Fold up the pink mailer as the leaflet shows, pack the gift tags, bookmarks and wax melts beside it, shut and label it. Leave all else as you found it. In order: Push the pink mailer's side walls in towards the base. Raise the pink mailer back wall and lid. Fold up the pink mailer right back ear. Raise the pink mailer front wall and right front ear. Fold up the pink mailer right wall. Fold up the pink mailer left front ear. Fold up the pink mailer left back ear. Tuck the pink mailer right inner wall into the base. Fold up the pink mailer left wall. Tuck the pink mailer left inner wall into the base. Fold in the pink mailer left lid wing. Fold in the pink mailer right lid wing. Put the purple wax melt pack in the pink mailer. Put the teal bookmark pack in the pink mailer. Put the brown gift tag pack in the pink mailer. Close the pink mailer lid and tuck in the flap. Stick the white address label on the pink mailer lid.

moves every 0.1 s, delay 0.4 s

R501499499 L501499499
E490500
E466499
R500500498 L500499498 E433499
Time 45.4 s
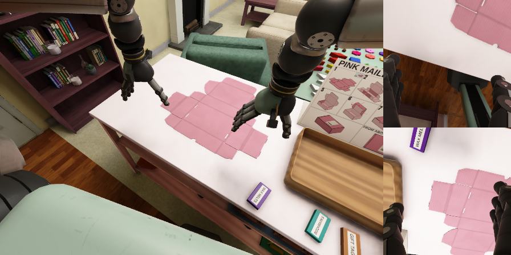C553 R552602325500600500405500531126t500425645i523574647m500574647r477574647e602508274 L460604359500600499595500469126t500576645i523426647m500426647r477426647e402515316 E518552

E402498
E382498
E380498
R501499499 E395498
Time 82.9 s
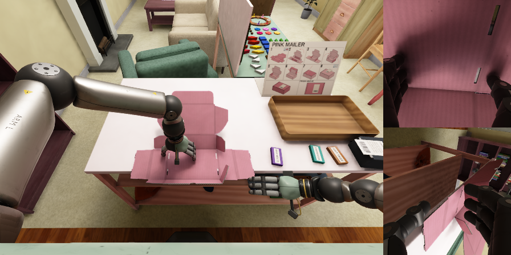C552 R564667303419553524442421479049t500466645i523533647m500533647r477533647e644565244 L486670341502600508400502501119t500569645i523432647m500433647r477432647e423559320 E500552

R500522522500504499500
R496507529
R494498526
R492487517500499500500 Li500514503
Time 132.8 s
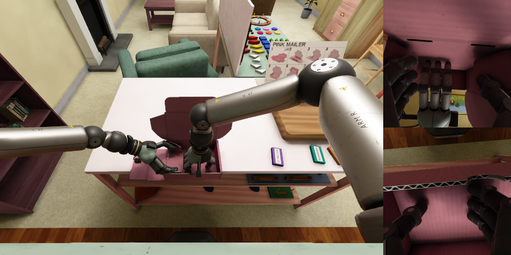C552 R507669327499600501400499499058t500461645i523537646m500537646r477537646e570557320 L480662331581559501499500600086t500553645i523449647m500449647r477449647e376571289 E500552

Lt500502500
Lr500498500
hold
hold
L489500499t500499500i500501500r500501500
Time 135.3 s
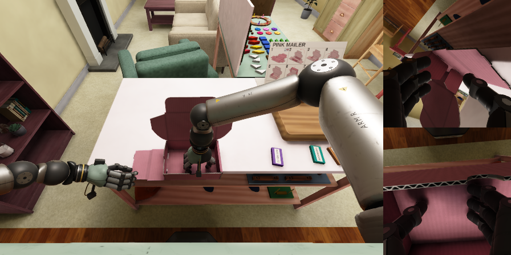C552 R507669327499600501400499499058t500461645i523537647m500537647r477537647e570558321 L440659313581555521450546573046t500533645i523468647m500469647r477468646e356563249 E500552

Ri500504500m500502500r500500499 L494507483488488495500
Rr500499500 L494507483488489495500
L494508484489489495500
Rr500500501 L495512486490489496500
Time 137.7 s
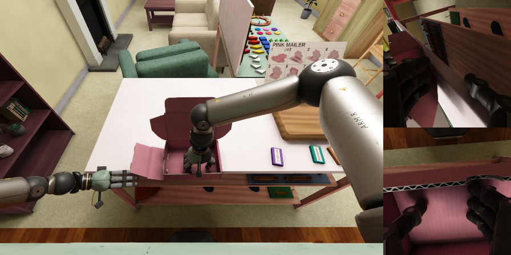C552 R507669327499600500400499499059t500461645i523537647m500537647r477536647e570558321 L440670313586547523449582526050t500535645i523467647m500467647r477468647e359571256 E500552

Rr500503501 L525488512493507499500
Ri500502500r500503500 L526490513493506499500r500498500
L525490514492504499500r500498500
L524491517490501500500
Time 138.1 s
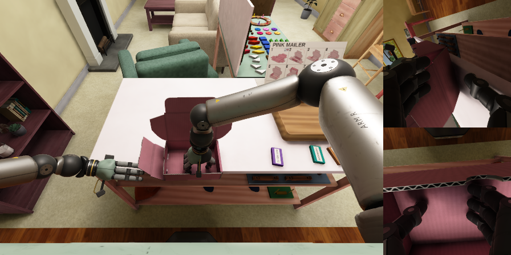C552 R508669327499600501400499499059t500461645i523537647m500537647r477536647e570558321 L447661315591542506459585533050t500535645i523467647m500467647r477468647e361569262 E500552

L521492519488497502500e512501522
Rm500499501 L520492518488493503500
Ri500501501 L520492516489490503500
L520493511492489506500
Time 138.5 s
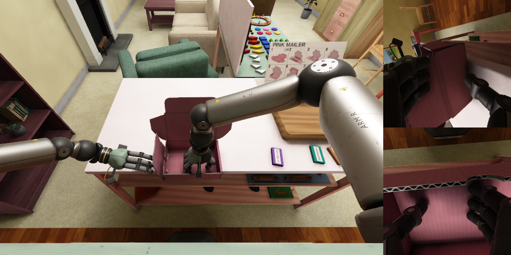C552 R508669327499600501400499499059t500461645i523538647m500538647r477537647e570558321 L458656320591540494463589527050t500535645i523467647m500467647r477467646e365571272 E500552

Ri500500501 L519493506495490509500r500498501
Rm500499501 L515496502498493513500r500498501
L511500500500497516500
Rt500501500 L509502500500500518500
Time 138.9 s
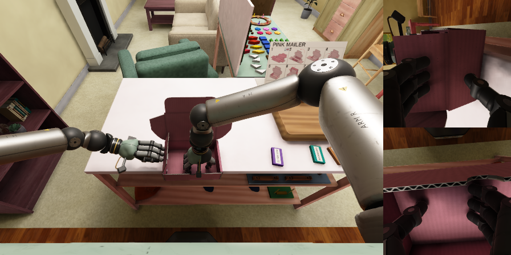C552 R507669327500600501400500499059t500461645i523538646m500538646r477537646e570557321 L467652329590543496458590505050t500535645i523467647m500467647r477467646e369571279 E500552

L507503500500500518500r500501500
Rm500499501r500503501 L505503499500500515500
L504502499500501511500m500499500
Ri500500501 L503501499500501506500
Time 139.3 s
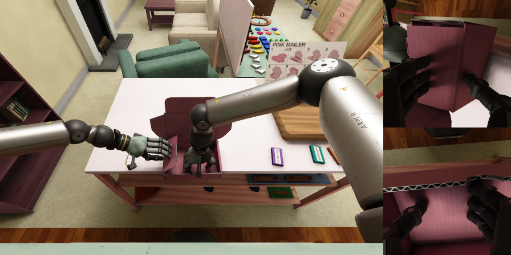C552 R508669327499600500400499499059t500461645i523538647m500537647r477537646e570558321 L473652330580560502440580498049t500535645i523467646m500468646r477466647e369568280 E500552

Rm500498501 L502501499
L501501499500500501500r500501500
Ri500499501
Rt500501500 L501501499500500501500t500498500i500502500m500501500r500502500
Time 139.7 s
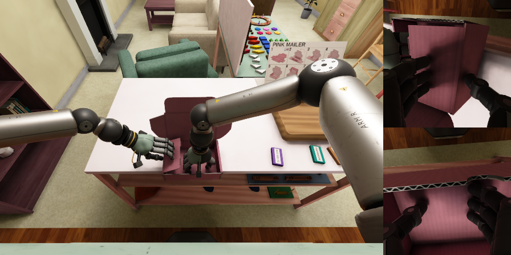C552 R507669327499600500400499499059t500461645i523538647m500538647r477537646e570558321 L474653330568574501427568499050t500535645i523467646m500467646r477466647e372565286 E500552

L501502498500500504500t500495500i500505500m500505500r500505500e504495506
Ri500499500 L500503498501500508500
L501505497502499513500t500495500i500505500m500505500r500505500
L501507496502499516500t500495500i500505500m500505500r500506500
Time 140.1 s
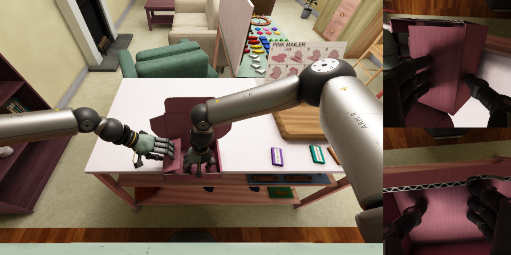C552 R507669327499600501400499499059t500461645i523537647m500537647r477537647e570558321 L474653330567574501426567499050t500535645i523467646m500467646r477466647e373564287 E500552

L500507495501499518500t500495500i500505500m500505500r500506500
L500507496501499518500t500495500i500501500m500501500r500506500
L501507496502499518500t500495500i500499500m500499500r500500499
Rt500502500 L500507496502499518500t500495500r500499500
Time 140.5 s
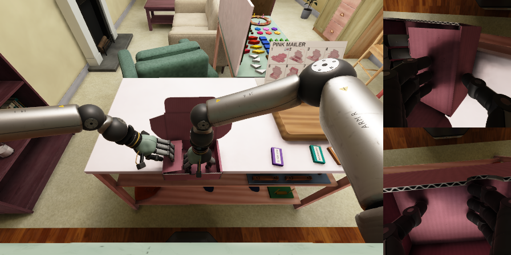C552 R507669327499600501400499499059t500461645i523537647m500537647r477537647e570557321 L474655329556583503417556499042t500530645i523469647m500470646r477470647e375562290 E500552

L500509495502499517500t500495500e533492526
L501510495502499516500t500495500
L501511496502499513500t500495500
Rm500498500 L501513496502500510500t500495500
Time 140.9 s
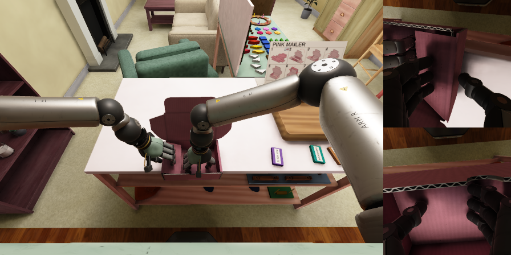C552 R507669327499600501400499499059t500461645i523537647m500537647r477537647e570557321 L473658328533594506406533499035t500525645i523470647m500472647r477473647e384559300 E500552

L501513496502499509500t500495500
Rt500502501i500498501 L502513496503499508500t500495500
L502511497503499507500t500495500
L501509497502499506500t500499500
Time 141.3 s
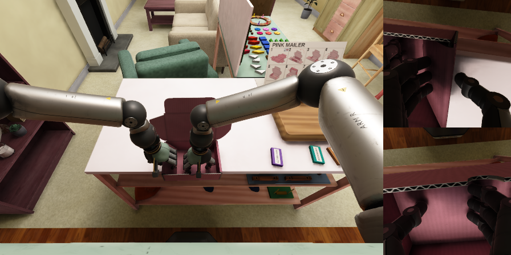C552 R507669327499600501400499499059t500461645i523538647m500538647r477537647e569558321 L472662326513599509401513498031t500520645i523469647m500470647r477472647e397557309 E500552

L501506498t500494497i500504499m500504499r500505499
Lt500487494i500508499m500508499r500509498
Rm500497500r500503501 L500500499500501497500t500482491i500511498m500511498r500512497
Ri500497500 L500499499500501494500
